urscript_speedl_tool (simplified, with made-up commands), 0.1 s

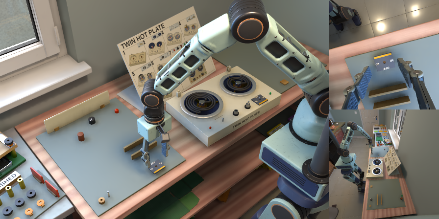R -42 1013 892, 0 100 0, -77 0 -63, 65. Base. Camera 1085, -1 67 75, 100 1 0

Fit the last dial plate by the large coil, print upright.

speedl(in_tool([0.002, 0.004, 0.105, 0.00, 0.00, 0.00]), a=5)
rq_move(135)
set_base([0.000, 0.000, 0.00])
